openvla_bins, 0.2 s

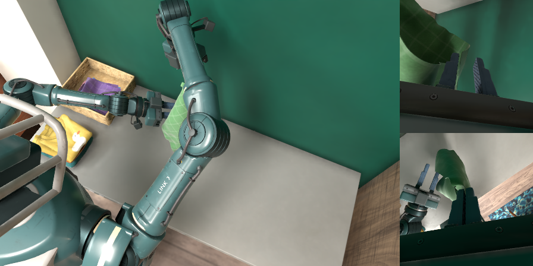R -22 -146 905, 17 62 76, 74 43 -52, 2. L -66 -73 1125, 93 9 35, -9 -87 48, 25. Base. Camera 1911, 5 -48 -88

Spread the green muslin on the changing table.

128 128 128 128 128 128 0 136 130 129 128 128 128 58 128 128 128
